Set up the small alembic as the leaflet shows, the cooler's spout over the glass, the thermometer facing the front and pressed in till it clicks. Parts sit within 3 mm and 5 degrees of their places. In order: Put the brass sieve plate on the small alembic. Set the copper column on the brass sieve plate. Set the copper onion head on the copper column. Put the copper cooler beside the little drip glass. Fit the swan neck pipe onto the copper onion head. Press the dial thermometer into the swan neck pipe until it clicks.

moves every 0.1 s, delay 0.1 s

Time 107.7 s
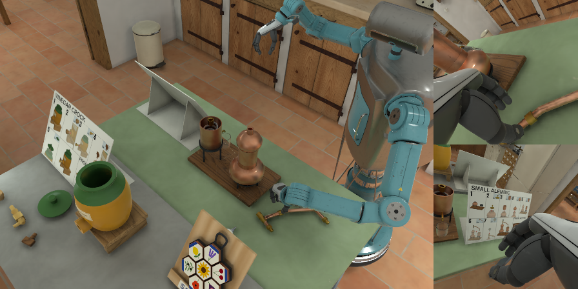C545 R552710600498596474400499506028t515525624i522569625m504568625e619709651 L559783448500600500535500406035t515479624i521428625m504428625e634737411

L504523503t501490498i500507499m500503499
L502520502t500498500i500502500m500501500
L501517501t500502500i500499500
L501515500
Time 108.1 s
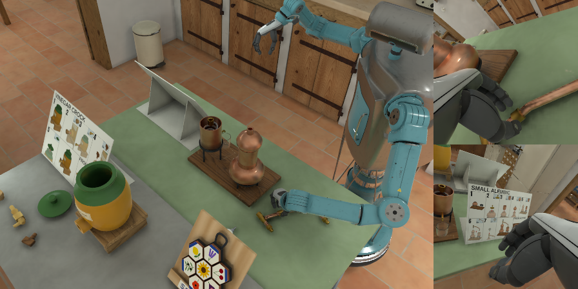C545 R552710600498596474400499506028t515525624i522569625m504568625e619709651 L560791449500600500535500406029t515475624i521431625m504430625e635741413

L500509500i500498500
hold
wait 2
Lt500495500i500505500m500505500
Lt500489500i500511500m500511500
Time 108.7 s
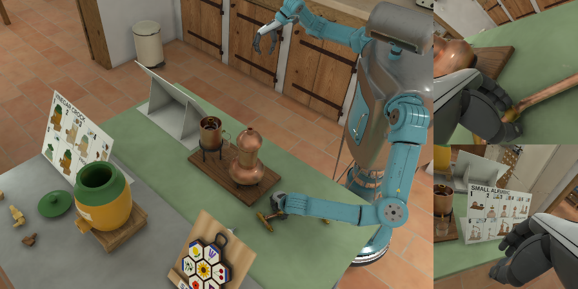C545 R552710600498596474400499506028t515525624i522569625m504568625e619709651 L560794449500600500535500406033t515477624i521429625m504429625e635741413

Lt500489500i500512500m500512500
Lt500498500i500502500m500501500
Lt501491497i500505497m500500498
Lt502482493i499511495m500503497
